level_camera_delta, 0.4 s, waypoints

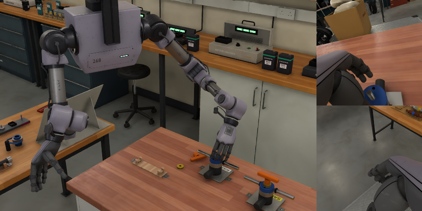R -376 815 1093, 35 73 -60, -89 45 4, 96, tips 15 -12 123, 26 105 124, 5 106 125, -16 106 122, -40 102 103. L 239 988 1525, -27 96 7, 27 0 96, 64, tips 15 -7 125, 24 -86 126, 5 -86 126, -14 -86 122, -36 -87 109. Base. Camera 2024, -1 44 90, 100 2 0

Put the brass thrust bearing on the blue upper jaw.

R500500501500500500500 L439503520498470486501t500500500i500500500m500499500r500501500l500501500 B500500500
